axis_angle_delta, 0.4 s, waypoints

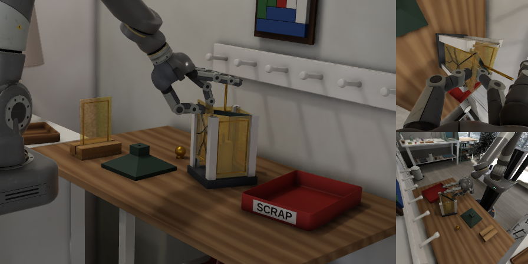R 628 26 190, 54 -20 -82, 77 -28 58, 0, tips 0 10 165, 30 124 157, 0 26 182, -30 125 157. Camera -472 -1190 561, 65 72 -25, 75 -66 4

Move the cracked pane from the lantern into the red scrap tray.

position: 0.1 -0.2 15.0; thumb: 0.0 0.1 -0.1; index: 0.0 0.0 0.0; middle: 0.0 -1.1 -0.4; ring: 0.0 0.0 0.0
